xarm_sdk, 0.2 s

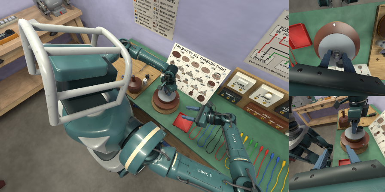R 372 -230 212, -17 85 -50, 98 19 -1, 55. L 452 -43 141, 0 0 -100, 32 95 0, 36. Base. Camera -10 -288 928, 36 37 -85, 67 -74 -3
right.set_servo_cartesian([371.9, -229.9, 212.1, -179.0, -59.9, 100.1])
right.set_gripper_position(425)
left.set_servo_cartesian([451.6, -43.3, 140.8, -179.9, -0.2, 161.5])
left.set_gripper_position(276)
base.move(0.0, 0.0, 0.0)

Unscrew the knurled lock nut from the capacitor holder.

left.set_servo_cartesian([451.7, -43.2, 140.7, -179.9, -0.2, 136.0])
